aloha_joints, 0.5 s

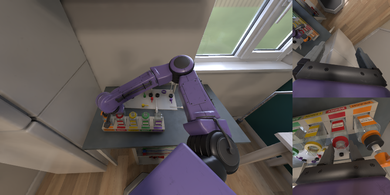R joints 114 33 63 113 -69 -95 145, 496 -135 144, 30 -23 -93, 62 78 0, 45. L joints 170 39 49 86 27 -152 100, 379 250 534, 0 0 -100, 0 100 0, 94. Torso joints 716. Base. Head -38 46. Camera 114 -49 653, 55 -43 -72, -61 -79 0
[2.963, 0.681, 0.864, 1.498, 0.472, -2.648, 1.742, 1.00, 1.986, 0.573, 1.097, 1.966, -1.198, -1.655, 2.534, 0.48, 0.716, 0.000, 0.000, 0.000, -0.661, 0.804]

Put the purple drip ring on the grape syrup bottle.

[2.964, 0.682, 0.863, 1.499, 0.473, -2.648, 1.742, 1.00, 2.033, 0.595, 1.112, 1.970, -1.134, -1.692, 2.480, 0.60, 0.716, 0.000, 0.000, 0.000, -0.661, 0.804]
